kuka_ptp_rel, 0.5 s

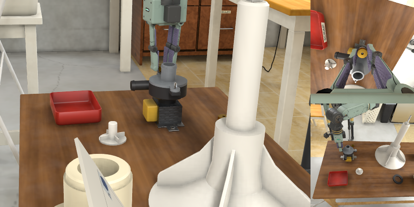R joints -49 108 83 107 71 91 32, 688 -56 779, 0 0 -100, -100 1 0, 24. Torso joints 475. Camera 1211 951 1106, -42 -83 -35, -90 44 4

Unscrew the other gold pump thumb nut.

PTP_REL {A1 -0.08, A2 1.09, A3 0.64, A4 0.09, A5 -0.80, A6 -0.95, A7 -63.90}
GRIP(15.0)
